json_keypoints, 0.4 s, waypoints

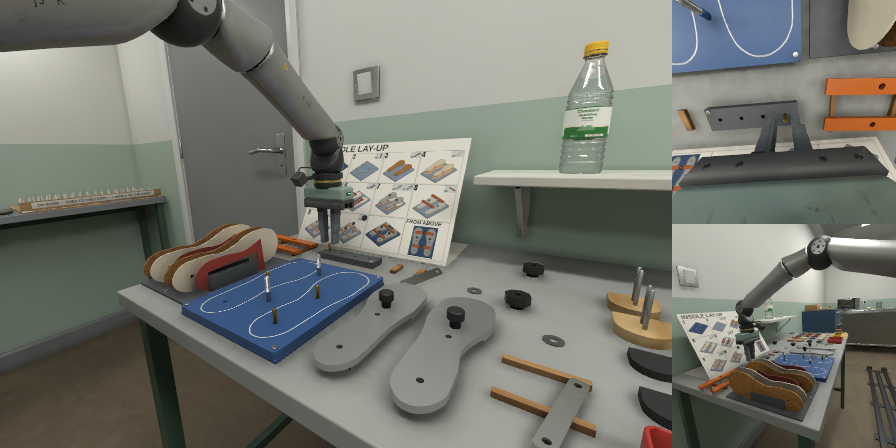R 725 38 31, -1 0 -100, 0 100 0, 20. Base. Camera 171 -399 222, 78 59 -22, 59 -80 -3
{"arm": {"points": [725.8, 37.7, 151.3, 725.2, 17.4, 31.3, 725.1, 57.8, 31.3]}, "base": [0.0, 0.0, 0.000]}

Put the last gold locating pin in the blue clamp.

{"arm": {"points": [725.1, 38.4, 138.8, 725.5, 17.9, 18.9, 725.4, 58.3, 18.8]}}
